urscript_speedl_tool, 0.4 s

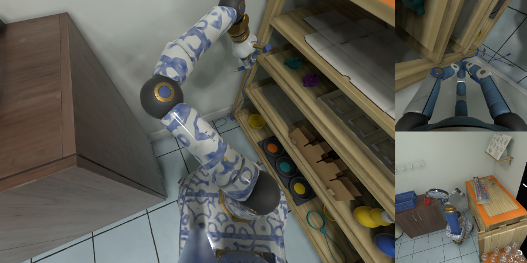R 215 449 544, 49 86 17, -81 51 -28, 0, tips 0 -5 148, 5 4 149, -6 4 149. Base. Head 3 63. Camera 1015, 0 89 46, 100 0 0

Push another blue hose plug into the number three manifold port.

speedl(in_tool([0.075, 0.034, -0.048, -0.34, -0.01, 0.01]), a=5)
rq_move(228)
set_thumb([0.000, 0.000, 0.000])
set_index([0.000, 0.000, 0.000])
set_middle([0.000, 0.000, 0.000])
set_base([0.000, 0.000, 0.000])
set_head([0.00, 0.00])
